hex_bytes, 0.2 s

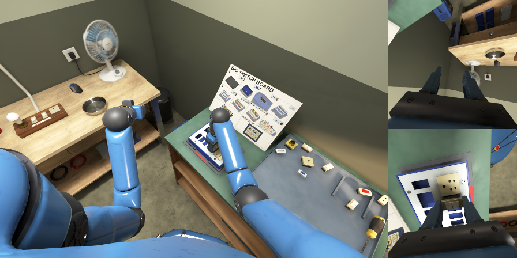R 102 740 443, 0 100 0, -74 0 -67, 47. L -242 535 503, -7 62 78, -100 0 -9, 50. Base. Camera 824, 0 80 60, 100 0 0

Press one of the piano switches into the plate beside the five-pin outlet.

8048008798008008009BB800800800800800800767800800800
